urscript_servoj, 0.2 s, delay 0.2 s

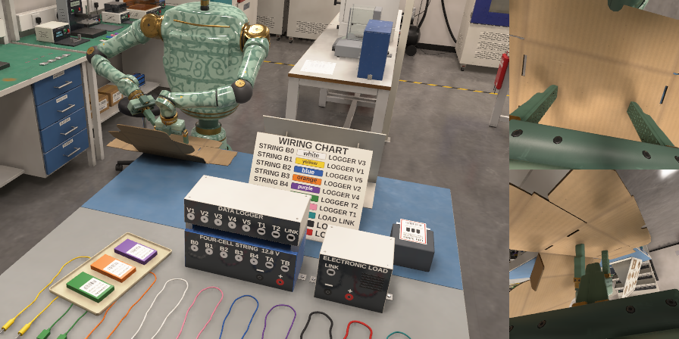R joints 24 63 -59 131 55 -30 5, 346 -114 79, 36 74 -56, -89 45 1, 0. L joints 69 9 -88 81 107 -105 106, 404 -3 16, -20 0 -98, -1 100 0, 109. Torso joints 351. Base. Camera 2103 803 893, -86 -23 -46, -28 96 5
servoj([0.4175, 1.1015, -1.0289, 2.2861, 0.9636, -0.5175, 0.0906]) # right
rq_move(255) # right
servoj([1.1967, 0.1587, -1.5337, 1.4126, 1.8744, -1.8335, 1.8461]) # left
rq_move(2) # left
set_torso([0.351])
set_base([0.000, 0.000, 0.0000])

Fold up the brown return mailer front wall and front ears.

servoj([0.0452, 1.1044, -0.9258, 2.4069, 0.5597, -0.4930, 0.2391]) # right
servoj([1.1853, 0.1601, -1.5325, 1.4026, 1.8643, -1.8223, 1.8388]) # left
set_base([0.000, 0.000, -0.0002])
